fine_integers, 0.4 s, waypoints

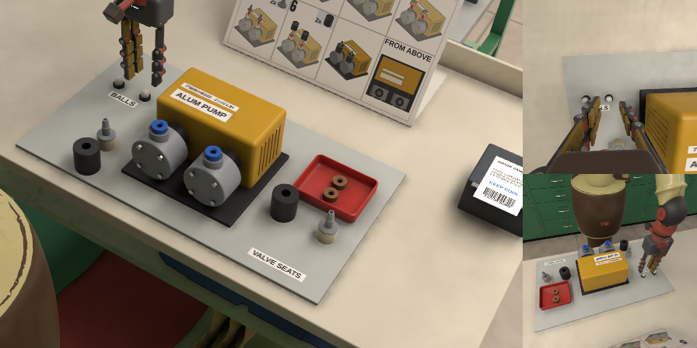R 625 92 877, -1 -1 -100, 5 -100 1, 38. Camera -322 -680 1880, 61 33 -72, 55 -83 9
62482,9218,87668,31316,815,-192,3787

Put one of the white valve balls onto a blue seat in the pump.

62558,9526,85985,31373,826,-46,3787
